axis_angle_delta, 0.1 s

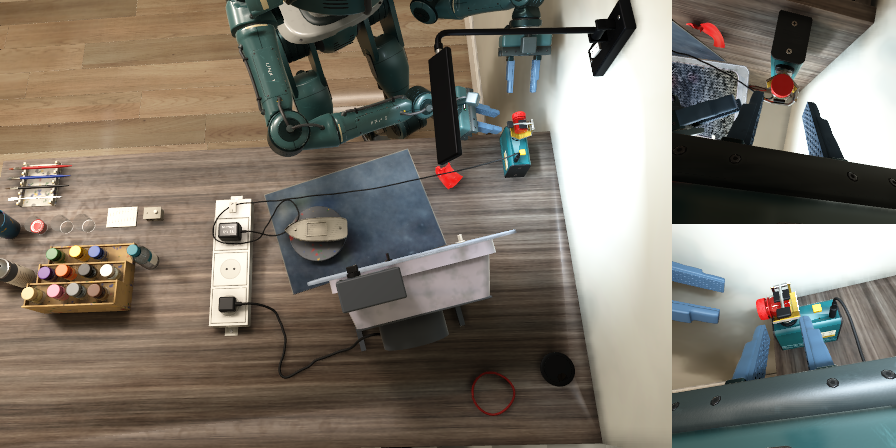R 464 170 900, 38 78 -50, 90 -43 0, 34. L 417 276 898, 72 -39 -57, 47 88 0, 44. Base. Camera 894 -374 2039, -32 8 -94, 45 89 -7

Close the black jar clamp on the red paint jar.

right position: -1.7 -3.5 0.8; rotation: 0.20 -0.22 0.96 0.1
left position: 0.0 0.0 0.0; rotation: 0.66 0.19 0.72 0.1
base: 0.0 0.0 0.0
